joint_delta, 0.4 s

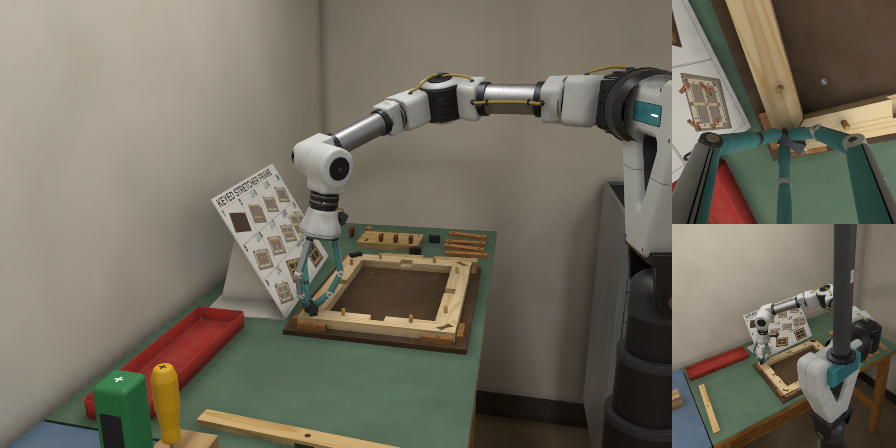R joints 93 33 -109 75 -89 65 100, 644 -127 54, 16 4 -99, -54 84 -5, 9, tips 0 -9 199, 9 6 199, -10 6 199. Torso joints 420. Base. Camera 446 1044 556, 11 -96 -27, -99 -11 -2

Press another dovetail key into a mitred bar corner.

R494426493393540590453491t500509498i483492493m517492493 B500500500
